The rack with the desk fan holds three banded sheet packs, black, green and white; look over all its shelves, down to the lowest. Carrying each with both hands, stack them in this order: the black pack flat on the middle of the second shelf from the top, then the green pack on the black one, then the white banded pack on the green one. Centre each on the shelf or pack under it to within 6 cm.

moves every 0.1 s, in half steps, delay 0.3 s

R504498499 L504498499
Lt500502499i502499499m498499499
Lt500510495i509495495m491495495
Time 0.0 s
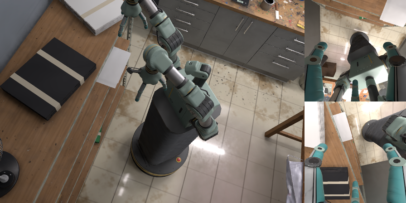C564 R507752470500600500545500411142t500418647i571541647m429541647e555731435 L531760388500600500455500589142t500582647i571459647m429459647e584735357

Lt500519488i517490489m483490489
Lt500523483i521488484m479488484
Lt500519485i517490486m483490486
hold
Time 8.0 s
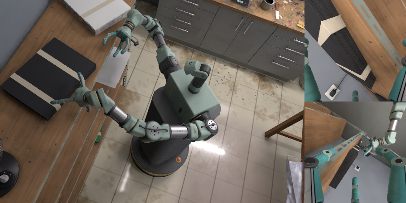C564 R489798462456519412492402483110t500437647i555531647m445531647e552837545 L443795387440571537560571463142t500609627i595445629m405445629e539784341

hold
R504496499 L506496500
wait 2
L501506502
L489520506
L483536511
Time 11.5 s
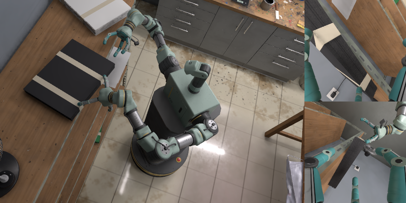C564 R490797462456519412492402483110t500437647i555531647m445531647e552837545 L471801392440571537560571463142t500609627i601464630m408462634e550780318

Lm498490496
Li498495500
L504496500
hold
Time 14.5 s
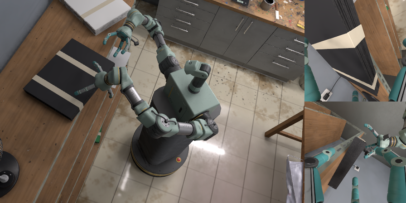C564 R489797462456519412492402483110t500437647i555531647m445531647e552837545 L466795404444581521575559472142t500609627i595445629m405445629e546768343

L489554506
L500554504
L509554501
L515552501
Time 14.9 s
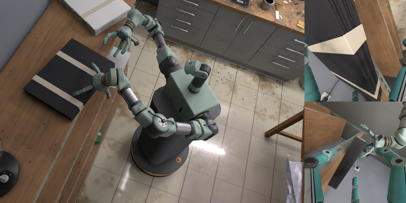C564 R489797462456519412492402483110t500437647i555531647m445531647e552837545 L462803406445581521575559472142t500609627i595445629m405445629e543773344

L523550504
L533544509i500504502m501505503
L546536515m501508505e507492495
L557530519i500509504m502511506
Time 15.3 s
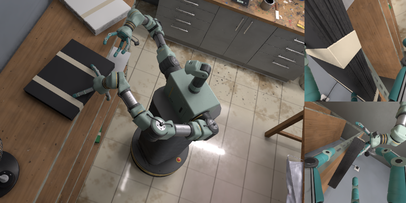C564 R490797462456519412492402483110t500437647i555531647m445531647e552837545 L463808406443579522574561473142t500609627i595438626m404438625e543775340

L565526525i501512505m503514508
L569520523495504493500i501515506m505516510
L560510522i502516505m505517510
L548498520i502518505m506518510
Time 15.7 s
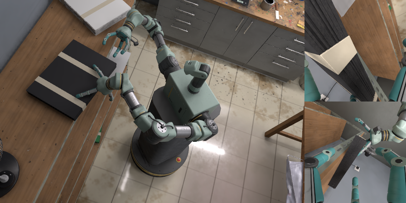C564 R489797461456519412492402483110t500437647i555531647m445531647e552837545 L469810407442578522574562474142t500609627i593434625m402435622e545772338

R504496500 L536482516497506493500i503518505m506518510
L526468512i504516503m507516508
L527456503i504514502m506513507
L531448497i504510501
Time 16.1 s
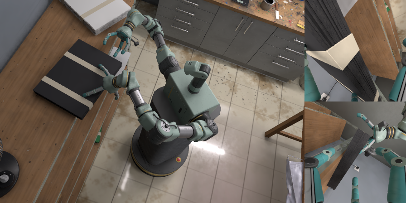C564 R489797462456519412492402483110t500437647i555531647m445531647e552837545 L475807409442579521574562473142t500609627i593442629m403445627e548768338

L531448492i502502500m501506502
L530452489i500494498m499496498
R506498498 L522466491i498490498m496490496
R506498498 Lm496489495
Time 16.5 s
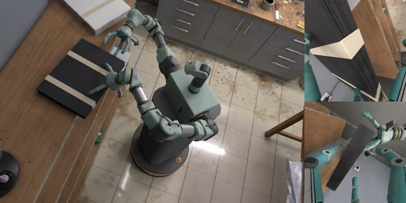C564 R489797462456519412492402483110t500437647i555531647m445531647e552837545 L479801409444580521575559471142t500609627i598456631m408457634e551765338

L507490497i499495499m497492496
hold
Lm500498499
R504496499
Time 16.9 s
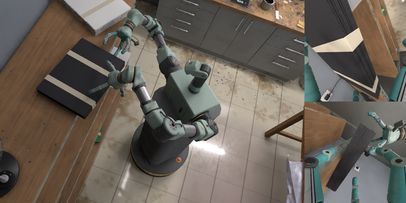C564 R489797462456519412492402483110t500437647i555531647m445531647e552837545 L481797408445581522575559471142t500609627i596446629m405447629e553763338

L503498497t500495504i496502503m504502503
L500498489503496503500t500488510i488506508m512507508
L495498482507492508500i489506508m512507509
L490498474513488512500t500487510i489506508m511506508
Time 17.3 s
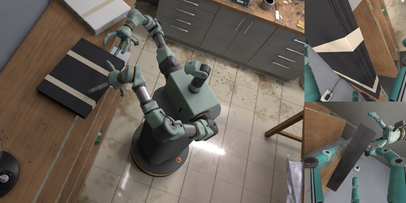C564 R489797462456519412492402483110t500437647i555531647m445531647e552837545 L481797408445581522575559471142t500609627i595445629m405445629e553762338

L487498466516486515500t500487509i491505507m509505508
L488496462519484516500t500488508i489507509m511506508
L488496462520484518500t500489507i489506508m511506508
L490496461522486519500t500491504i489507506m512507505
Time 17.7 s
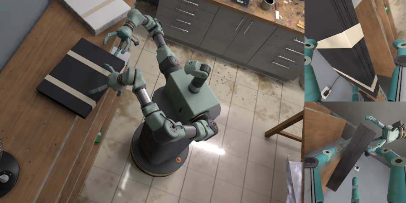C564 R489797462456519412492402483110t500437647i555531647m445531647e552837545 L479797405440576523573564478142t500593640i582452639m418453639e553763333

L492496462523486521500t500492502i487507503m511507503
L495496465525488520500t500493501i489506501m510506501
L496494467524490519500i490506500m510506500
L499494468526492518500t500496500i491505500m510505500
